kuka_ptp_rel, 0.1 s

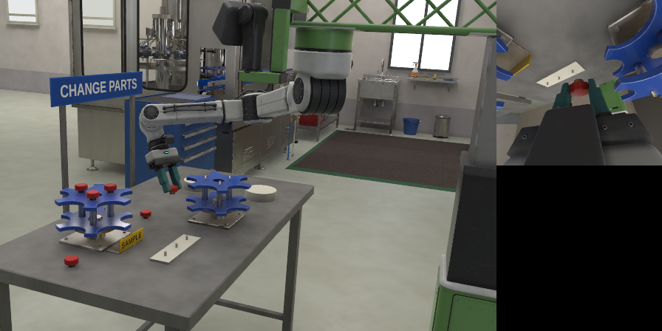R joints 52 76 -93 84 103 -102 59, 798 -112 140, -48 22 -85, -41 -91 -1, 33. Torso joints 538. Base. Camera 60 1253 604, 33 -91 -24, -94 -35 5

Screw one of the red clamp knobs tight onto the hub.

PTP_REL {A1 0.07, A2 5.17, A3 -4.06, A4 3.85, A5 1.63, A6 0.91, A7 -7.67}
GRIP(0.0)
SET_torso({t1 1.0})
